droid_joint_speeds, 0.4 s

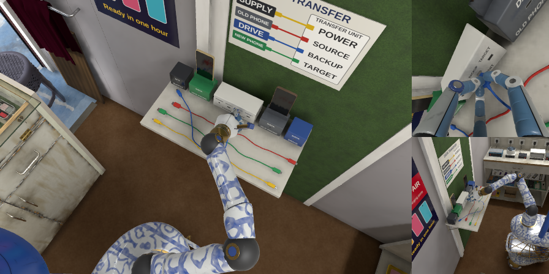R joints 59 54 93 108 75 -49 68, 678 5 49, 82 2 -58, -57 -2 -82, 5, tips 0 1 144, 14 6 145, -13 7 145. Torso joints 339. Base. Camera 127 -157 1089, 37 19 -91, 48 -88 1

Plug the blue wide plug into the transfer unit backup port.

[-0.03, 0.01, -0.02, -0.04, 0.00, 0.01, -0.02, 1.00, 0.000, 0.004, -0.002, 0.003, -0.002, -0.001, 0.000, 0.000, 0.000, 0.000, 0.000, 0.000, 0.000]
